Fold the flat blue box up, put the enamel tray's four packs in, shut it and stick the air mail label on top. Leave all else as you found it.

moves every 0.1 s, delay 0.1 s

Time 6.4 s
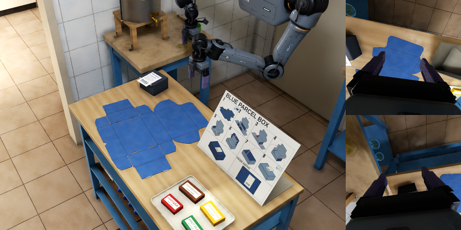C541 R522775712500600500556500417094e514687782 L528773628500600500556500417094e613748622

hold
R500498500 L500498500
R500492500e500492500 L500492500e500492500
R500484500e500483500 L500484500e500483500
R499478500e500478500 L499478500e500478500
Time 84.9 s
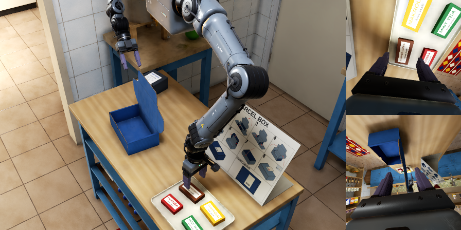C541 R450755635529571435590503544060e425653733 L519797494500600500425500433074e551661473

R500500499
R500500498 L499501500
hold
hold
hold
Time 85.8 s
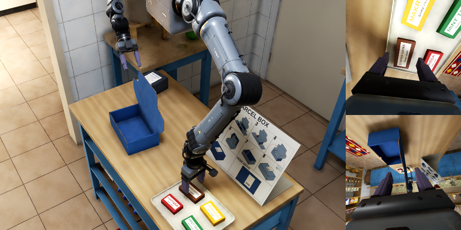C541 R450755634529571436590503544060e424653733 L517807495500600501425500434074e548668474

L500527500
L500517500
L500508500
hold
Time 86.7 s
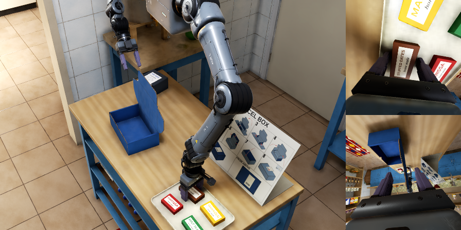C541 R450755634529571435590503544060e424653733 L517818495500600500425500434074e543679477

hold
L500500500500500500460
L500500500500500500490
L500500500500500500490
L500500500500500500490
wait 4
L500493500
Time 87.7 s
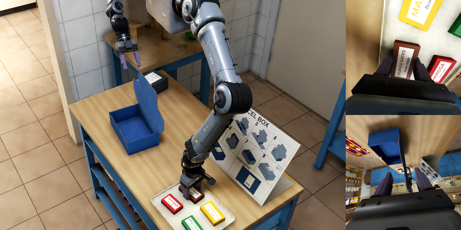C541 R450755634529571435590503544060e424653733 L517818495500600500425500434054e543679477

L500483500
L499464500
L496450503500502500500
L485453513500508500500
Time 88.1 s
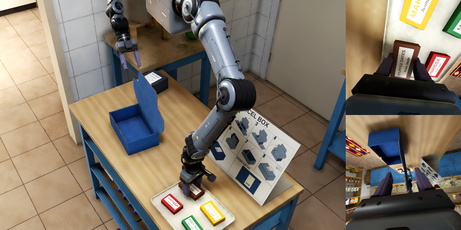C541 R450755634529571435590503544060e424653733 L517813495500600500425500434054e546672475

L472466525500515500500
L463483534500523500500
L460495536500528500500
L459500537500530499500e468529502
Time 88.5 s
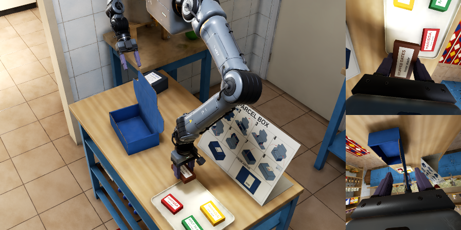C541 R450756634529571435590503544060e424653733 L506794504500600500413500451054e546667473

L458500537500530499500e462529503
L458500536500530500500
L460500537500530500500
L463500540500530500500
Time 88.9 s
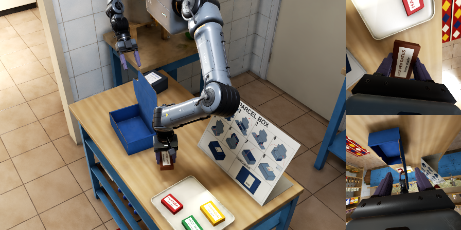C541 R450755634529571435590503544060e424653733 L488794520500600500400500495054e531679475

L465499543500530500500
L471500546500530500500
L474500548500531500500
L476500549500531500500e452519527
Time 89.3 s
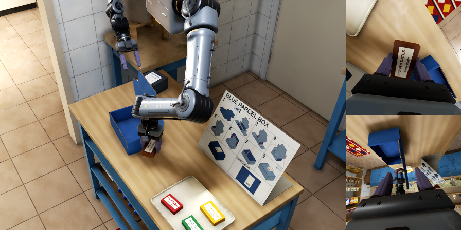C541 R450755634529571435590503544060e424653733 L473794539500600500409500541054e512691482

L476499550500530500500e451516531
L476499550500530500500
L477500550500528500500
L477500551500520500500
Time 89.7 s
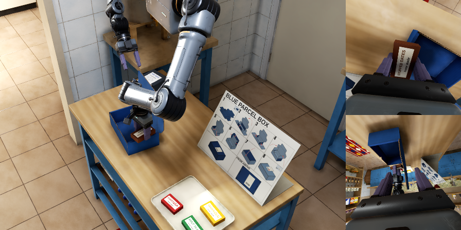C541 R450755634529571435590503544060e424653733 L463794561500600500437500578054e491699496

L476500553500512500500
L475503554
L476509551500501500500
L483527539
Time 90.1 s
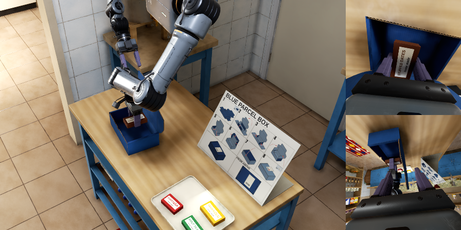C541 R450756634529571435590503544060e424653733 L452795584500600499455500589054e476704516

L490543523
L496545509
L498537501
L500524498
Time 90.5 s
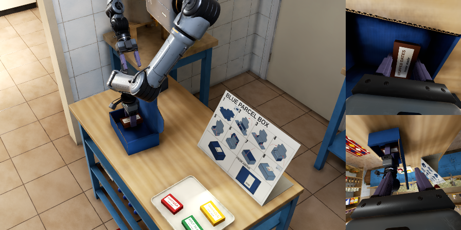C541 R450756634529571436590503544060e424653733 L447811596501600499455501589054e473708533

L501513499
L500506499
L500504499500500500514
hold
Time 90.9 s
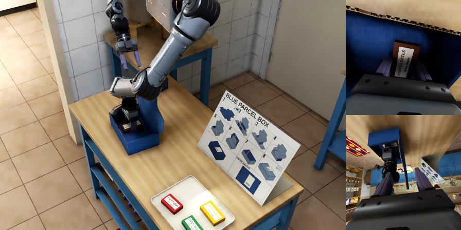C541 R450755634529571435590503544060e424653733 L447818596500600499455500589054e473710536

L500502499500500500500
hold
hold
R500500500
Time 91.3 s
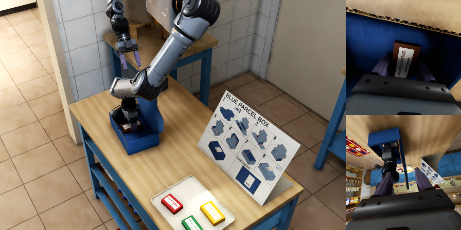C541 R450756634529571435590503544060e424653733 L446818595500600500455500589068e473710536

hold
hold
L501490500
L501476499
L501459496
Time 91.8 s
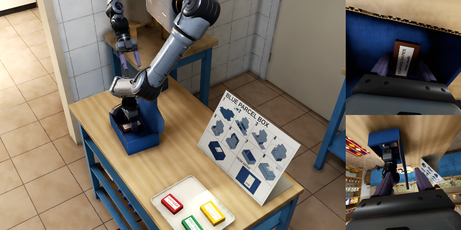C541 R450756634529571435590503544060e424653733 L447815596500600500455500589068e473709535

L504448490e496490474
L511452476
L518464460
L524481448
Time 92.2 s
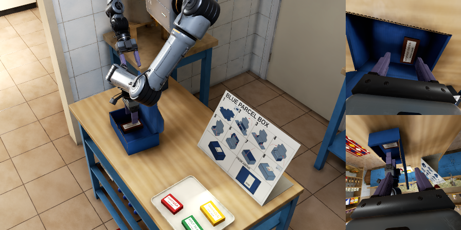C541 R449756634529571435590503544060e424653733 L450795588499600500455500589068e473706523

L527494443500499499500
L528500442500492499500
L527501442500484500504
L527502443500479500500
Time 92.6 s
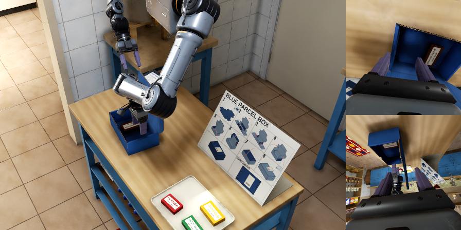C541 R450756634529571435590503544060e424653733 L460792567500600500451500587068e486700500

L527502443500477500500
L529501444500477500500
L531501445500477500500
L533502447500477500500
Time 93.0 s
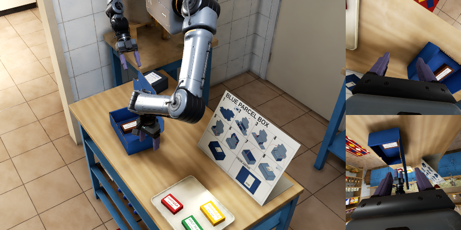C541 R450756634529571435590503544060e424653733 L474793539500600500422500563072e508691482

L536502450500477500500e546468481
L540502452500477500500
L542503453500477500500
L544503454500477500500
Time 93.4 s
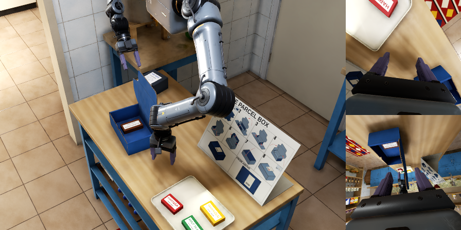C541 R449756634529571435590503544060e424653733 L490794517500600500405500531072e529678474

L544503455500478500500
L544503455500478500500
L544503455500477500500
L543502455500477500500
